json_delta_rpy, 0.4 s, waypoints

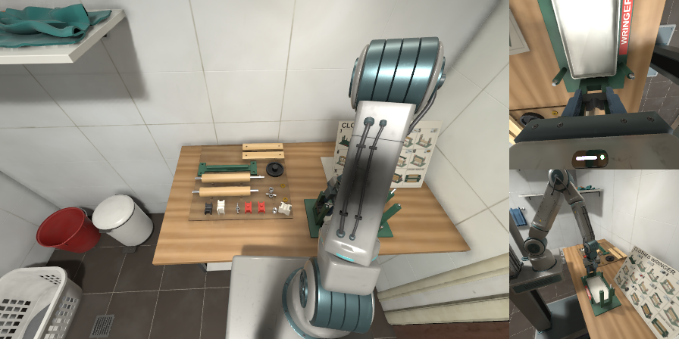R 370 -112 878, 0 17 -98, -100 -3 0, 45. Base. Camera -1 152 1567, 62 1 -78, 2 -100 0

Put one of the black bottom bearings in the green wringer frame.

{"arm": {"position": {"x": 0.0, "y": 0.0, "z": -34.0}, "rotation": {"roll": -0.5, "pitch": 0.4, "yaw": 0.0}, "grip": 0.32}}
